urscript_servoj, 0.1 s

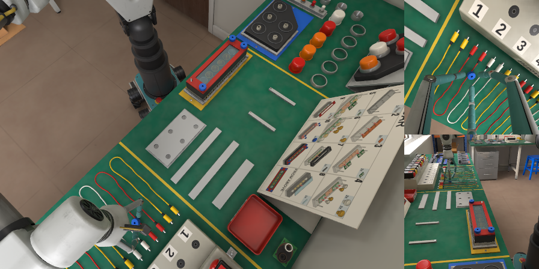R joints 107 46 -112 67 -78 79 -96, 670 -322 827, 0 0 -100, 42 -91 0, 36, tips 0 -25 200, 21 12 200, -21 12 199. Torso joints 254. Base. Camera 757 -139 1483, -31 17 -93, 50 87 -1
servoj([1.8723, 0.8101, -1.9489, 1.1674, -1.3624, 1.3848, -1.6837])
rq_move(203)
set_thumb([0.000, -0.025, 0.200])
set_index([0.021, 0.012, 0.200])
set_middle([-0.021, 0.012, 0.199])
set_torso([0.254])
set_base([0.000, 0.000, 0.0000])

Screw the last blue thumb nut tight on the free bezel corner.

servoj([1.8694, 0.8104, -1.9508, 1.1710, -1.3657, 1.3769, -1.6796])
set_middle([-0.021, 0.012, 0.200])
